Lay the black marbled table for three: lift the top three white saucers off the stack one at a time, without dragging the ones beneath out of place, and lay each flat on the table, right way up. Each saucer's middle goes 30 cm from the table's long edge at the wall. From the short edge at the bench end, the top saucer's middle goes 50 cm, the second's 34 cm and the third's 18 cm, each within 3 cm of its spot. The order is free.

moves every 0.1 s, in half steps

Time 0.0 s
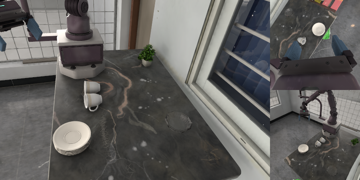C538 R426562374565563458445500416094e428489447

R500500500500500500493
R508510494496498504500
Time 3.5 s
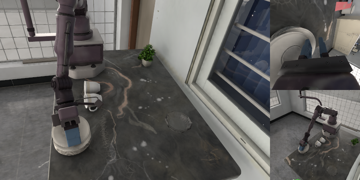C538 R464626338530571436530429436024e454526404

R494486513
R495472512
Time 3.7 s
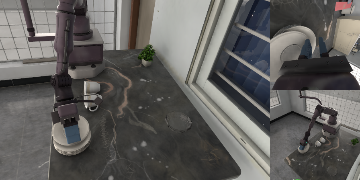C538 R464624339530571436530429436024e454524405

R487468526497500497500
R478472548493500496500e493466520
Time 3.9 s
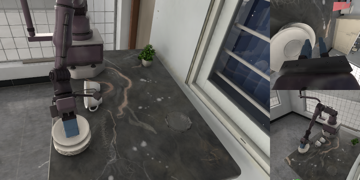C538 R462621342530570435529428437024e453521407

R471480565490500496500
R466488574488500495500
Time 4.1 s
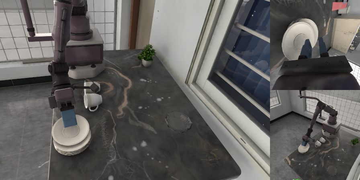C538 R458619351531566432528425440024e453517409

R464492578487500494500
R464496575487500494500
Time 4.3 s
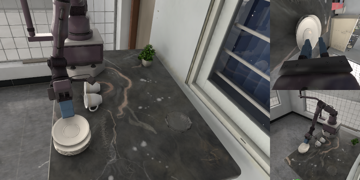C538 R454618360533561428526421444024e452516410

R471508565490500496500
R477520549494500497500
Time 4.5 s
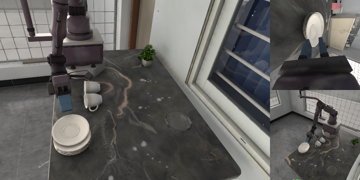C538 R451619366534558426525419447024e451517409

R487528526497500497500
R495528509
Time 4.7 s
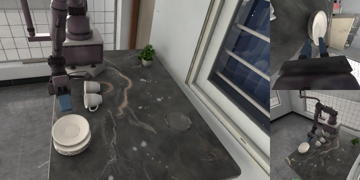C538 R450622369534557426524418448024e450520407

R500518503
hold
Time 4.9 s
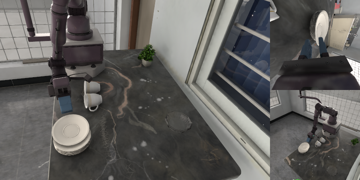C538 R450624369534557426524418448024e450522405

hold
hold
R506506484
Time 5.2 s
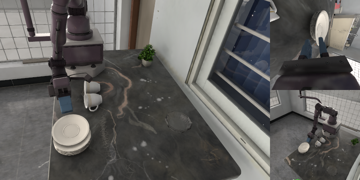C538 R450624369534557426524418448024e450522405

R513514471500500500497
R515516471
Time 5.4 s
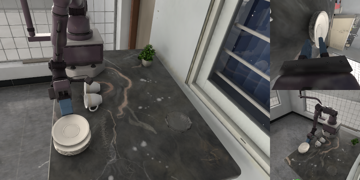C538 R452625365534557426524418448021e451524405

R511514475500500500493
R506504484
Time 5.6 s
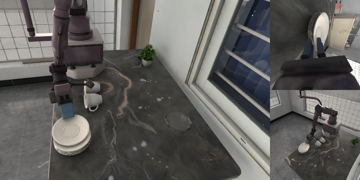C538 R453626363534557426524418448014e452525404

R503496494
hold
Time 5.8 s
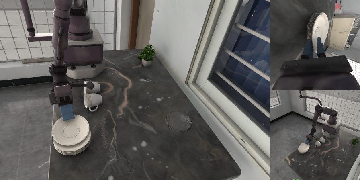C538 R453627362534557426524418448014e452525404

hold
R499500501500500500486
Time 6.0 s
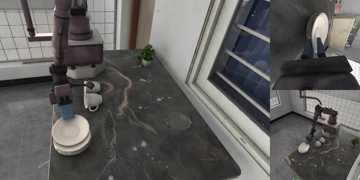C538 R453626362534557426524418448014e452525404

hold
R500498500
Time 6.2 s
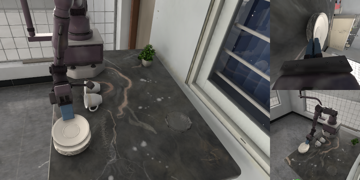C538 R453626362534557426524418448003e452525404

R500488500e492486506
R500476500
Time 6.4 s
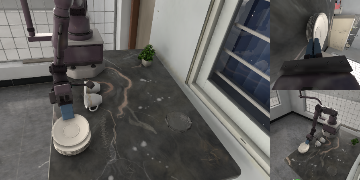C538 R453625362534558426524418448003e451524405

R500468500
R500466500
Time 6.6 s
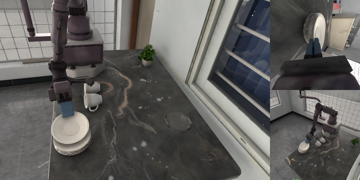C538 R453623362534558426524418448003e451520407

R500478500
hold
